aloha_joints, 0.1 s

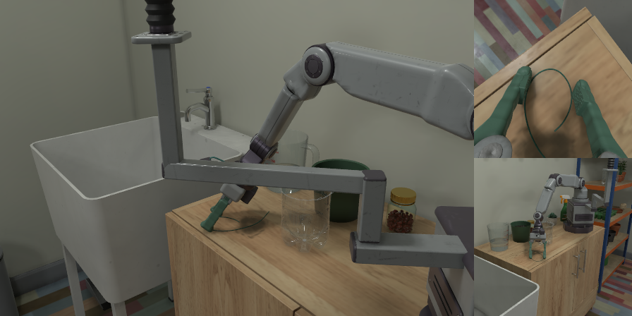R joints -47 78 68 74 20 76, 359 486 19, 7 55 -84, 99 -13 0, 57. Camera -526 299 519, 92 13 -37, 13 -99 -3
[-0.819, 1.364, 1.187, 1.285, 0.342, 1.331, 0.57]

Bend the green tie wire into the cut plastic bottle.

[-0.820, 1.367, 1.185, 1.285, 0.341, 1.331, 0.56]
